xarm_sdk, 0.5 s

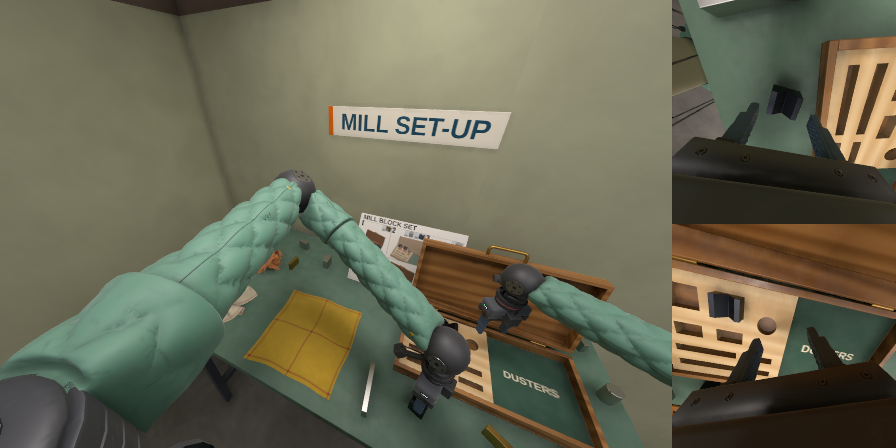R 704 -257 969, 0 0 -100, 38 -92 0, 62. L 464 -83 937, 0 0 -100, 95 -33 0, 68. Base. Head 22 32. Camera 148 29 1612, 78 32 -54, 37 -93 -1
right.set_servo_cartesian([704.1, -257.3, 969.0, -179.9, -0.3, 22.5])
right.set_gripper_position(478)
left.set_servo_cartesian([463.9, -83.1, 937.3, -180.0, -0.2, 70.9])
left.set_gripper_position(525)
base.move(0.0, 0.0, 0.0)
head.move(22.0, 32.0)

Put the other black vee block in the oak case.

right.set_servo_cartesian([695.5, -329.9, 974.4, -180.2, -0.2, 40.6])
left.set_servo_cartesian([464.2, -82.8, 926.9, -179.9, -0.1, 69.8])
